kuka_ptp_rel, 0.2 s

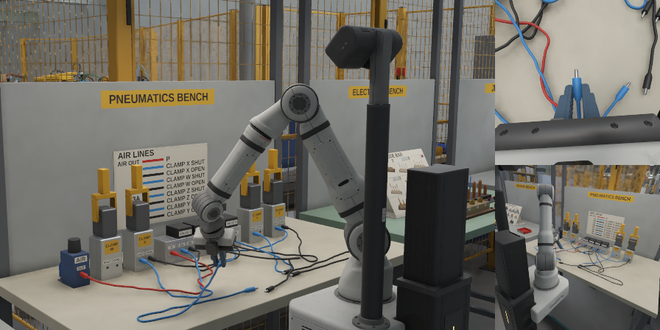R joints -44 22 123 -42 49 130, 432 205 83, 30 -43 -86, -81 -59 1, 12. Torso joints 479. Base. Camera -955 1321 633, 74 -65 -15, -66 -75 0

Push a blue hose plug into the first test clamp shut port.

PTP_REL {A1 -0.58, A2 2.98, A3 -5.20, A4 -2.19, A5 -1.37, A6 -6.18}
GRIP(0.2)
